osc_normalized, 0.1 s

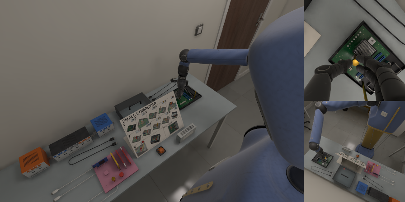R 731 -590 81, 0 0 -100, 57 -82 0, 8, tips 0 -16 176, 15 14 178, -15 15 178. Base. Camera 135 196 1065, 52 -42 -74, -65 -76 -3

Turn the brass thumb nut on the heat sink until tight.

[0.000, 0.003, 0.002, 0.001, 0.001, 0.173, 0.84, 0.000, -0.009, 0.001, 0.000, 0.013, 0.000, 0.000, 0.011, -0.001, 0.000, 0.000, 0.000]
